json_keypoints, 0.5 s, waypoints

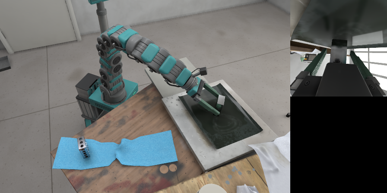R 712 -162 862, 85 6 -52, -7 100 0, 80. Camera 682 -770 1508, -30 60 -74, 90 44 -1
{"arm": {"points": [609.1, -168.8, 923.9, 715.2, -211.2, 862.0, 708.2, -111.9, 862.2]}}

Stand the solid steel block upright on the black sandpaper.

{"arm": {"points": [575.8, -171.0, 983.3, 681.9, -213.4, 921.4, 675.0, -114.1, 921.6]}}
